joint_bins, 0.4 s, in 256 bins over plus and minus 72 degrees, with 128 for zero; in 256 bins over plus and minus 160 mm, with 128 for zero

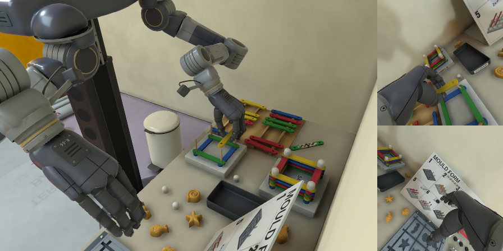R joints 99 74 -53 103 82 -91 -3, 371 -473 1053, 0 0 -100, 100 0 0, 96, tips 15 -12 123, 21 106 124, 4 106 125, -13 107 122, -28 104 102. L joints 11 61 -82 106 27 -95 72, 430 -47 894, 0 0 -100, -98 18 0, 13, tips 15 -33 125, 24 -61 125, 6 -61 125, -10 -41 65, -22 -39 58. Torso joints 545. Base. Camera 629 -660 1397, -38 72 -58, 90 43 -7

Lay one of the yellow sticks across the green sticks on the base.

128 128 128 128 128 128 128 255 128 128 128 128 128 128 128 128 128 128 128 128 128 128 128 129 125 124 126 124 132 128 0 128 128 128 128 128 128 128 128 128 128 128 128 128 128 128 128 128 128 128
